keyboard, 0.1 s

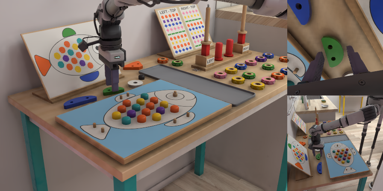R -105 404 1030, -1 100 0, -41 0 91, 47. Base. Camera 1200, 0 40 92, 100 1 0

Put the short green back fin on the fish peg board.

> f3
